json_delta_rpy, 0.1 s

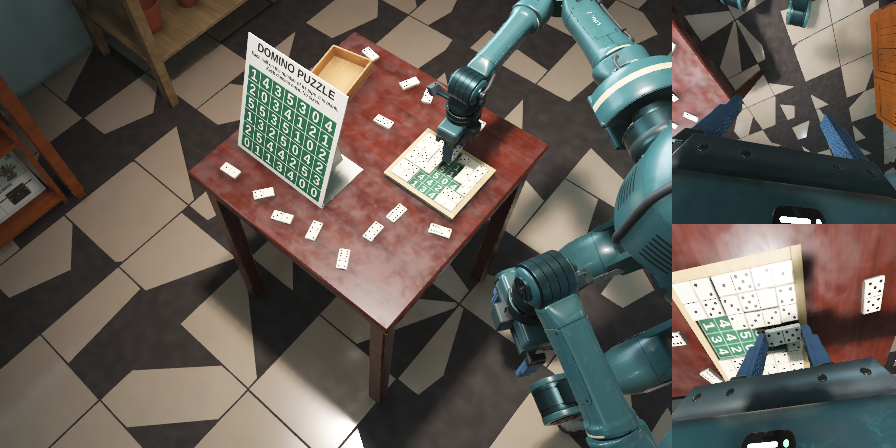R 317 -374 769, 0 0 -100, -76 -66 0, 47. L 395 131 960, 0 0 -100, 0 100 0, 110. Base. Camera 690 407 1879, -6 -50 -86, -98 18 -4

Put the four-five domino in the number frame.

{"right": {"grip": 0.34}}
